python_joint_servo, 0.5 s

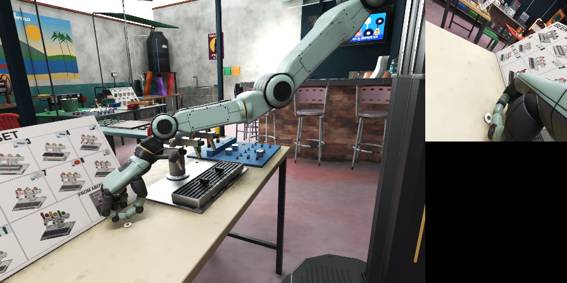R joints -35 42 41 13 -45 -20, 669 476 797, 3 3 -100, 65 76 4, 0, tips 22 47 128, 25 63 130, 8 53 82, -14 50 74. Torso joints 664. Base. Camera 261 948 1149, 31 -92 -25, -95 -31 -4
arm.servo_j([-0.612, 0.725, 0.723, 0.221, -0.786, -0.352])
arm.gripper.move(0.000)
arm.move_thumb(0.022, 0.047, 0.128)
arm.move_index(0.025, 0.063, 0.130)
arm.move_middle(0.008, 0.053, 0.082)
arm.move_ring(-0.014, 0.050, 0.074)
torso.move(0.664)
base.move(0.000, 0.000, 0.000)

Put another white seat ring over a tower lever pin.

arm.servo_j([-0.640, 0.692, 0.787, 0.107, -0.789, -0.175])
arm.gripper.move(0.004)
arm.move_thumb(0.022, 0.037, 0.130)
arm.move_index(0.024, 0.075, 0.130)
arm.move_middle(0.008, 0.053, 0.085)
arm.move_ring(-0.014, 0.049, 0.079)
